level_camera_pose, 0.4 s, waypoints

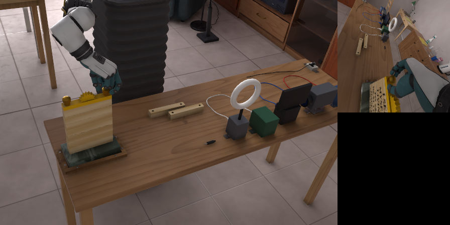R -150 702 957, 0 100 0, 100 0 -8, 29, tips 15 25 124, 24 68 125, 6 69 125, -10 40 66, -21 39 60. Base. Camera 968, 5 63 77, 100 -8 0
R462675489500600500600500492029t500500500i500500500m500500500r500500500l500500500 B500500500

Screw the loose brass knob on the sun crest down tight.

R463675489500600500593500538028i500499500m500499500
